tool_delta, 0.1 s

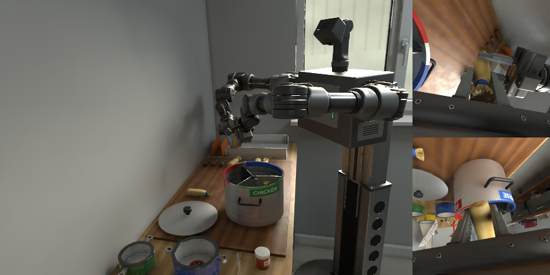R 100 462 1283, 19 71 -68, 96 0 27, 32. L 110 424 1245, -19 70 69, -18 -71 67, 28. Base. Camera 709, -3 31 95, 100 9 0

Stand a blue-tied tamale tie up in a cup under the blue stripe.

R500500499500500500522 L500500500500500500496 B500500500
